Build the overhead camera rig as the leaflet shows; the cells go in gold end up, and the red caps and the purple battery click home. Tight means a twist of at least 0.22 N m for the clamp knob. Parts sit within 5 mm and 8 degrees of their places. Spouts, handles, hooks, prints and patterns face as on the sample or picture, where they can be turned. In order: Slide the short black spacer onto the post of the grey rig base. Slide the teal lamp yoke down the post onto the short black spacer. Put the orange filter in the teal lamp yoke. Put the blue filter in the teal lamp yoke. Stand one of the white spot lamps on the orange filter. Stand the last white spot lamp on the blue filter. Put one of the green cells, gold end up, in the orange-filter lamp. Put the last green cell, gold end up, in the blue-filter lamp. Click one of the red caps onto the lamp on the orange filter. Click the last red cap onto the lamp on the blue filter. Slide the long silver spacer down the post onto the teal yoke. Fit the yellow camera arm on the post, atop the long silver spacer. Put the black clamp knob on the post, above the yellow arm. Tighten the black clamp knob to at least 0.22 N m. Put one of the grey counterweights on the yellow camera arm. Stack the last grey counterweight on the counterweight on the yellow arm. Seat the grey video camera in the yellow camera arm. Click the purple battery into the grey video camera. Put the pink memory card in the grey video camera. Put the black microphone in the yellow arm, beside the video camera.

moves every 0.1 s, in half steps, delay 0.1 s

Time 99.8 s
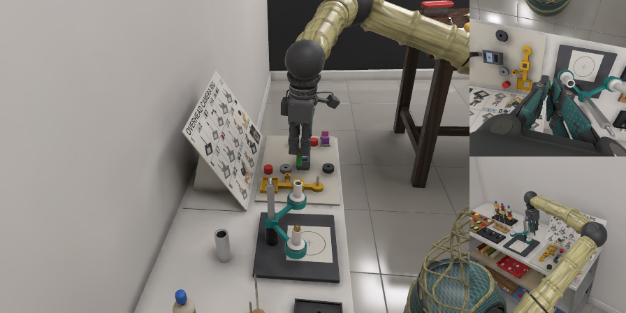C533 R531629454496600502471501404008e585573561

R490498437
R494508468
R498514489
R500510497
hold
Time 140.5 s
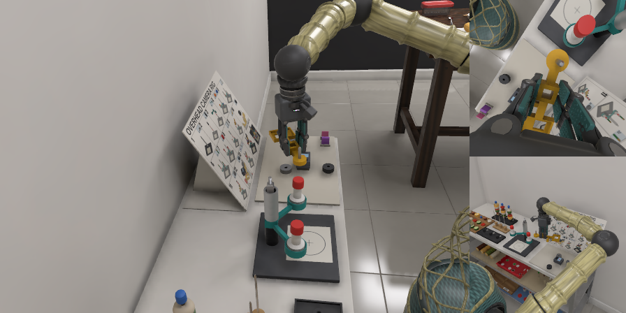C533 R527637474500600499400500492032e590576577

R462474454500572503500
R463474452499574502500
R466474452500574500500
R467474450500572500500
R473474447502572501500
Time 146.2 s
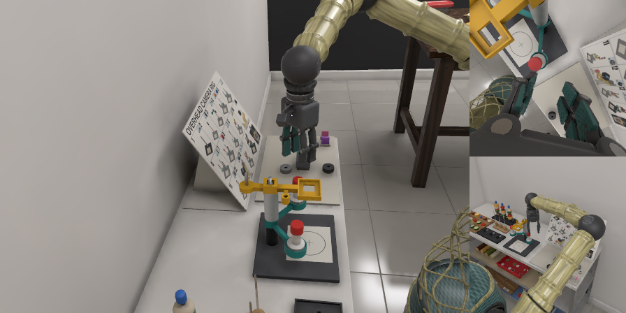C533 R534636463499600499436500577050e592566571

R554552578501436498500
R555552577501436498500
R554554578501438498500
R552554577500438497500
R552552577500442497500e537550583
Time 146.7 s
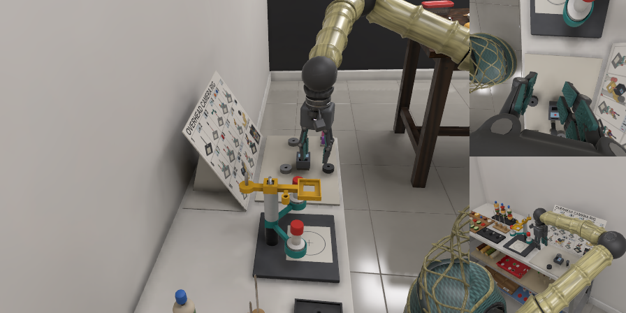C533 R548651484499600499404499528050e600576594

R550552576501448498500
R546552565501464498500
R535548549500482500500
R519536527
R507524510501498498500
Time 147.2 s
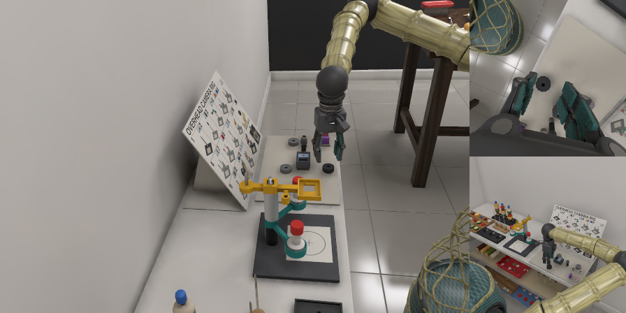C533 R560665501499600498400499495050e609586610

R502510501
hold
hold
hold
hold
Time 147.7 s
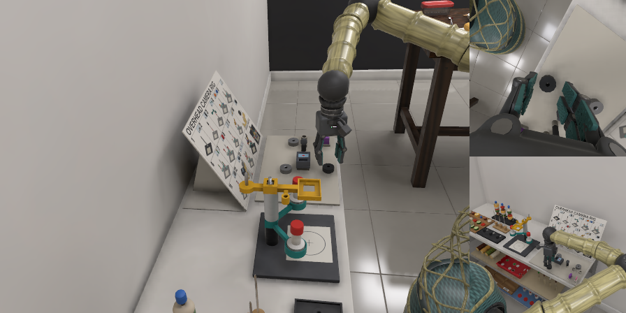C533 R560667501500600499400500494050e609586609

hold
R500510500
R500522500
R500534500
R502538501
R502530501
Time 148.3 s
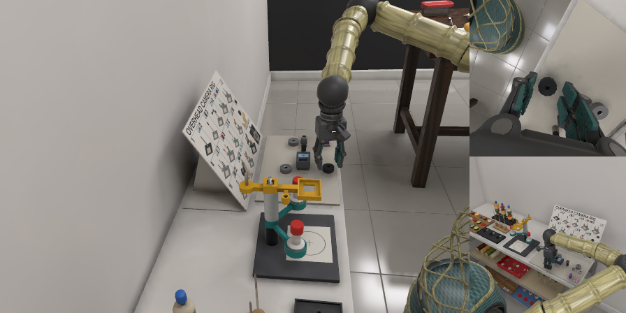C533 R560673502500600499400500494050e607589609

R501518498
hold
R500502500
R500500500502500501476e499506502
R500500500
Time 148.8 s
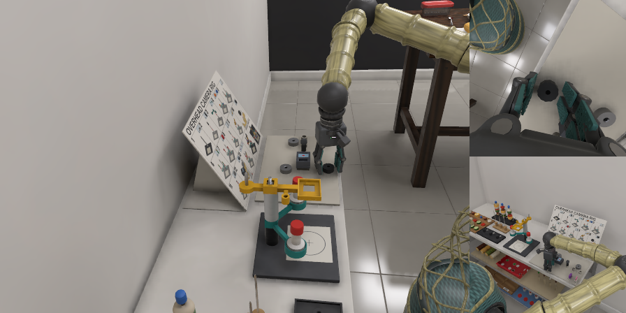C533 R560675502500600499400500494050e607590609

hold
hold
hold
hold
hold
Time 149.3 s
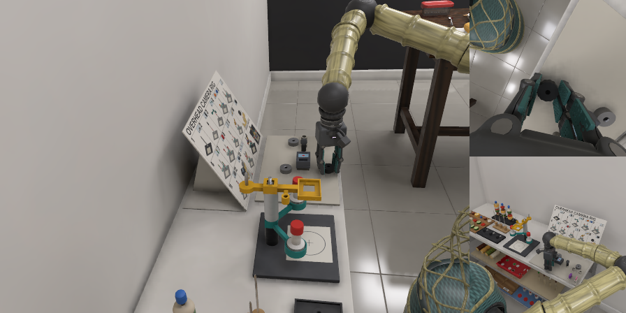C533 R560675502500600500400500494034e607591609

hold
hold
R500500500500500500490
hold
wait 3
R501484498
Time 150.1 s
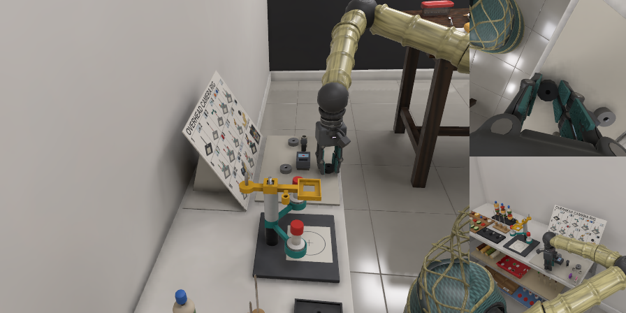C533 R560675502500600500400500494033e607591609

R498466496
R488442483500492500500
R477426467500480500500
R464426445500460500500
R453434429500442500500e457484437
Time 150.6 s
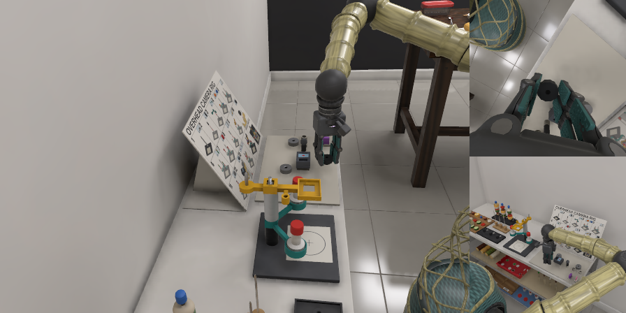C533 R556660495499600499402499479033e604583604

R448442423500432500500
R446444422500430500500
R448442420499430502500
R448442420499428502500
R446444422500428500500
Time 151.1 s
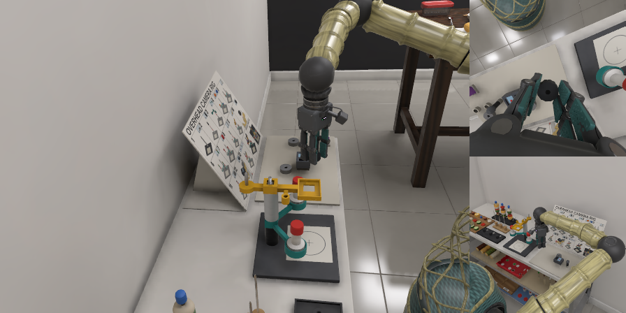C533 R542644474500600499435499424033e592581584

R446444422502428501500
R449444421500428503500
R449442421499428502500e467502417
R448442423499428502500
R446444422499428502500
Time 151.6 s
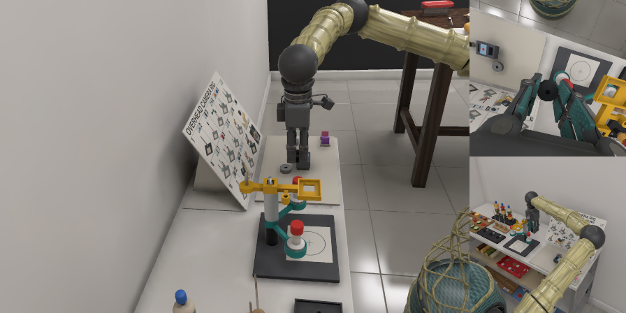C533 R527629454501600499497499400033e582580560

R448444420499428502500
R448444423500430503500
R452450428500444503500
R457460435500458503500
R466488449500476503500
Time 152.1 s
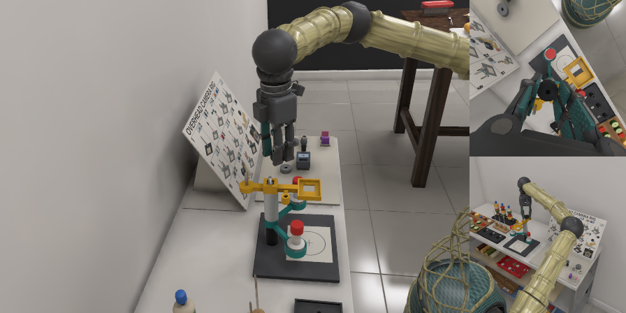C533 R514615434501600499551499414033e578578534

R477516465499490502500
R485528484499496502500
R494524495
hold
R503502500
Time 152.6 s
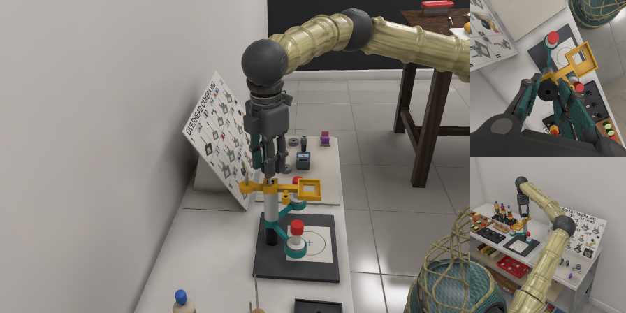C533 R510620429500600499555499416033e577581528

hold
R500500500
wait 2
R501508498
R501518498
R501524498502502501500
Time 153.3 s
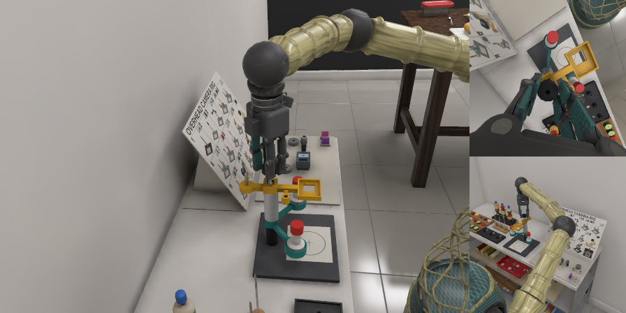C533 R510622429500600499555499416033e576581528

R500524500
R500518500500500500500
R500514500
hold
hold
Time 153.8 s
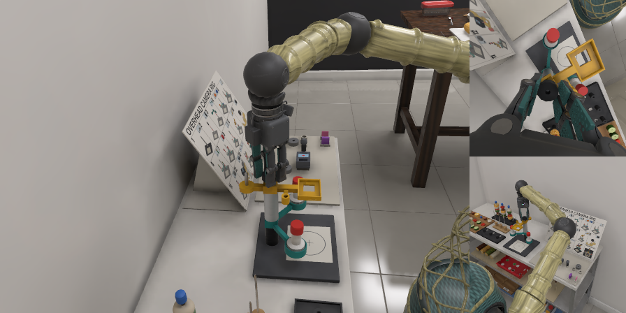C533 R510625429499600499554500416033e576583529

R500506500500542500500
R500506500500584500500
R500506500500604500500
R500506500500606500500
R500506500500608500500
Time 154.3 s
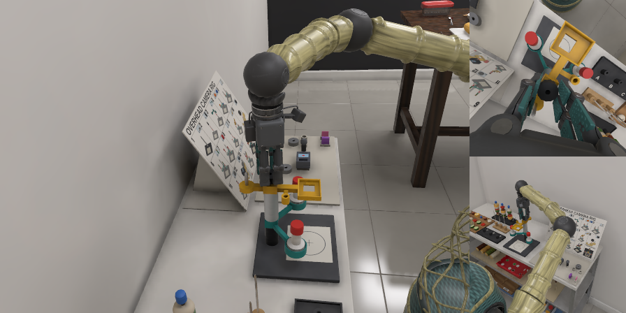C533 R510625429499600499489499401033e577580529

R501506498500610500500
R501506498500610500500
R501506498500608500500
R501506498500608500500
R501504498500608500500
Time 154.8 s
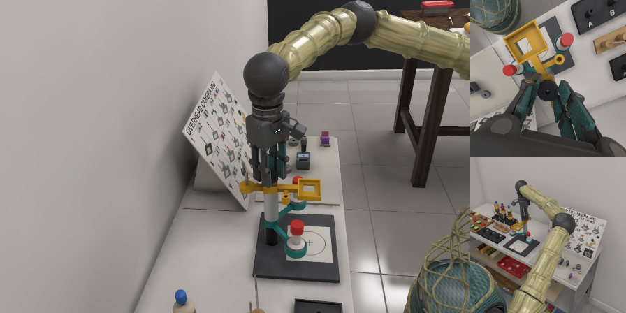C533 R510625429500600499410500456033e579574528

R501504498500608500500
R500504500499610502500
R500504500500610500500
R498504499500608500500
R498504499502608501500
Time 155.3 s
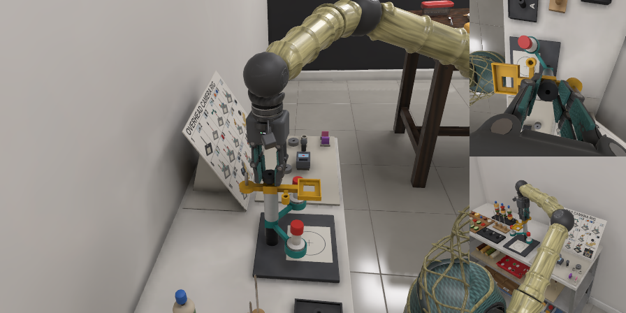C533 R511626429500600499414500551033e581568526

R498504499502608501500
R498504499500608500500
R498504499500610503500
R498504499502610501500
R498504499500608500500
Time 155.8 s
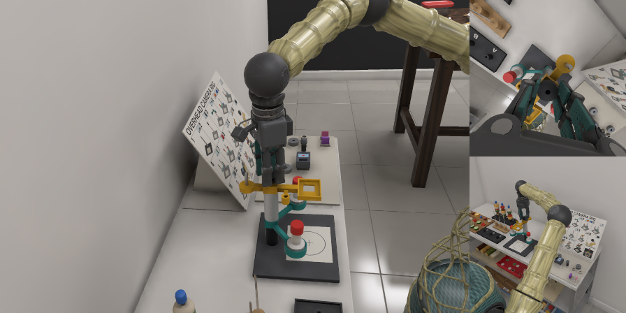C533 R511626429500600499496501600033e585561523

R498504499502608501500
R497504500502608501500e523462477
R499504502500610500500
R499502502502610501500
R499502502502608501500
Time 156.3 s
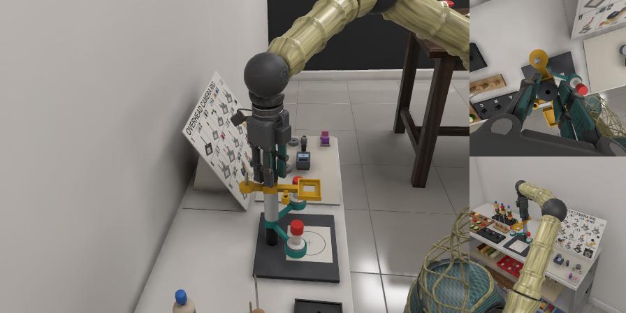C533 R511626429500600499582501557033e590552518

R499502502502608501500
R499502502502608501500
R499502502502608501500
R499502502500608500500
R499502502500604500500e533464453
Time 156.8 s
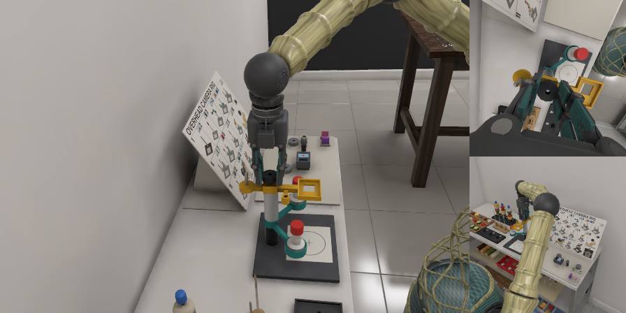C533 R510626429500600499593500463033e595544511

R500502503502568501500
R500502503502528501500
hold
hold
R500500500500500500500
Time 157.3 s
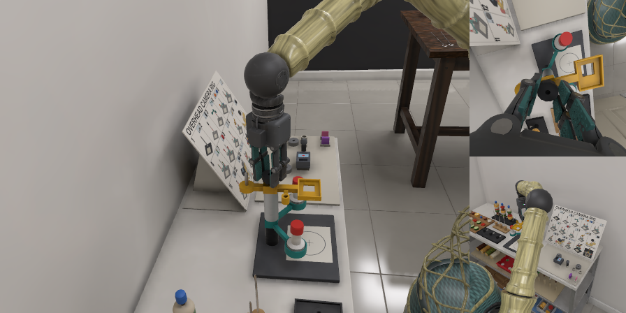C533 R510626429499600499577500436033e599540506

hold
hold
hold
R500500500500500500512
hold
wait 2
